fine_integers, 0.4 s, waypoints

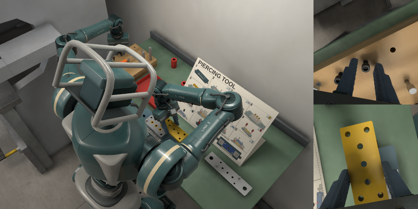R 307 -36 99, -4 -38 -92, -99 10 1, 52. L 513 502 75, 1 0 -100, 69 -72 0, 27. Base. Camera -225 -448 1160, 44 41 -80, 66 -75 -2
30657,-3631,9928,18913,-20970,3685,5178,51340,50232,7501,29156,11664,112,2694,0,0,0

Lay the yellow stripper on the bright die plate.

29836,4599,9292,18942,-20975,3696,4190,51314,50255,7513,29149,11661,112,2694,-2,17,-4
